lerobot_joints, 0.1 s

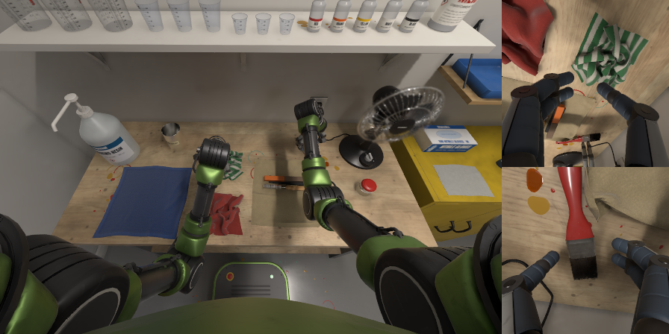R joints -1 32 73 -38 -92 -113, 674 -275 961, -1 0 -100, -30 95 0, 70, tips 0 -44 144, 12 43 145, -12 43 145. L joints -20 4 127 -23 -86 -151, 517 107 1042, 17 -5 -98, 95 26 15, 31, tips 0 24 145, 12 -23 146, -12 -23 146. Torso joints 686. Base. Head 0 58. Camera 104 0 1677, 53 0 -85, 0 -100 0
{"right_j1.pos": -1.3, "right_j2.pos": 32.2, "right_j3.pos": 73.4, "right_j4.pos": -38.2, "right_j5.pos": -92.1, "right_j6.pos": -112.7, "right_grip.pos": 56, "right_thumb_x.pos": 0.0, "right_thumb_y.pos": -44.4, "right_thumb_z.pos": 144.0, "right_index_x.pos": 11.5, "right_index_y.pos": 42.6, "right_index_z.pos": 145.0, "right_middle_x.pos": -11.5, "right_middle_y.pos": 43.2, "right_middle_z.pos": 145.4, "left_j1.pos": -20.3, "left_j2.pos": 4.2, "left_j3.pos": 126.7, "left_j4.pos": -22.5, "left_j5.pos": -86.2, "left_j6.pos": -150.5, "left_grip.pos": 24, "left_thumb_x.pos": 0.0, "left_thumb_y.pos": 24.5, "left_thumb_z.pos": 145.3, "left_index_x.pos": 11.5, "left_index_y.pos": -23.3, "left_index_z.pos": 146.4, "left_middle_x.pos": -11.5, "left_middle_y.pos": -23.3, "left_middle_z.pos": 146.5, "t1.pos": 685.9, "forward.pos": 0.0, "left.pos": 0.0, "turn_left.pos": 0.0, "pan.pos": 0.0, "tilt.pos": 58.0}

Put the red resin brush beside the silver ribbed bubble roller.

{"right_j1.pos": -1.3, "right_j2.pos": 32.9, "right_j3.pos": 69.3, "right_j4.pos": -38.1, "right_j5.pos": -89.0, "right_j6.pos": -110.4, "right_grip.pos": 55, "right_thumb_x.pos": 0.0, "right_thumb_y.pos": -44.3, "right_thumb_z.pos": 144.1, "right_index_x.pos": 11.5, "right_index_y.pos": 42.5, "right_index_z.pos": 145.1, "right_middle_x.pos": -11.5, "right_middle_y.pos": 43.2, "right_middle_z.pos": 145.3, "left_j1.pos": -20.3, "left_j2.pos": 4.2, "left_j3.pos": 126.7, "left_j4.pos": -22.5, "left_j5.pos": -86.2, "left_j6.pos": -150.5, "left_grip.pos": 25, "left_thumb_x.pos": 0.0, "left_thumb_y.pos": 25.2, "left_thumb_z.pos": 145.5, "left_index_x.pos": 11.5, "left_index_y.pos": -23.0, "left_index_z.pos": 146.7, "left_middle_x.pos": -11.5, "left_middle_y.pos": -23.2, "left_middle_z.pos": 146.5, "t1.pos": 686.0, "forward.pos": 0.1, "left.pos": 0.0, "turn_left.pos": 0.0, "pan.pos": 0.0, "tilt.pos": 58.0}
